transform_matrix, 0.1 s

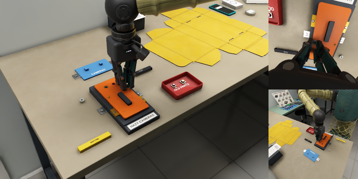R 764 49 49, 0 -1 -100, -1 100 -1, 14. Base. Camera 205 328 536, 67 -37 -64, -48 -88 1
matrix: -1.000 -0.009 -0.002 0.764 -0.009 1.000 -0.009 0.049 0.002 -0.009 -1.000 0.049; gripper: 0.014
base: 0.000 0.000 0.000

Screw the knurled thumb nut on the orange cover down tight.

matrix: -0.993 0.115 -0.004 0.764 0.115 0.993 -0.008 0.048 0.003 -0.008 -1.000 0.048; gripper: 0.008
